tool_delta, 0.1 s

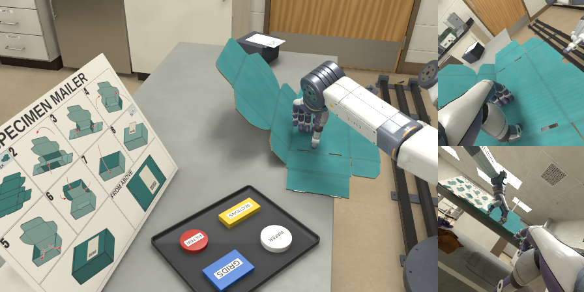R 467 646 919, -82 56 11, -55 -83 8, 71, tips 15 -12 123, 15 105 124, 6 44 75, -10 40 66, -21 39 60. L 236 574 874, 0 100 0, -8 0 -100, 50, tips 15 -14 124, 21 -79 126, 4 -79 125, -12 -80 122, -28 -82 109. Base. Camera 1374, 0 57 82, 100 0 0

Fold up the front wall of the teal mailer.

R497499537493500499499t500499499i500500500m500500500r500500500l500499500 L500500511500500500499t500500500i500501500m500500500r500500500l500500500 B500500500
